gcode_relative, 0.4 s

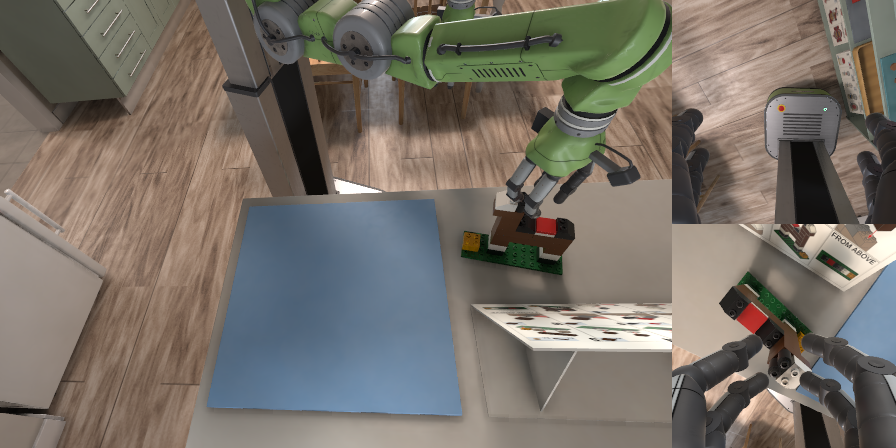R 612 -317 1078, 0 0 -100, -60 -80 0, 31, tips 19 -25 148, 18 22 148, -18 21 148, -18 -22 148. L 370 118 987, 0 0 -100, 0 -100 0, 126, tips 18 74 147, 18 -74 147, -18 -74 147, -18 74 147. Base. Camera 526 -744 1565, -33 46 -83, 90 42 -13

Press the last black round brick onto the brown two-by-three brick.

T1 G91 G1 X-0.5 Y0.2 Z57.3 A0.0 B0.0 C0.0 S82.0
T1 M100 (thumb) 0.0 -10.9 -1.6
T1 M100 (index) 0.0 7.3 -1.1
T1 M100 (middle) 0.0 8.0 -0.8
T1 M100 (ring) 0.0 -7.3 -1.1
T2 G91 G1 X-0.3 Y0.0 Z0.1
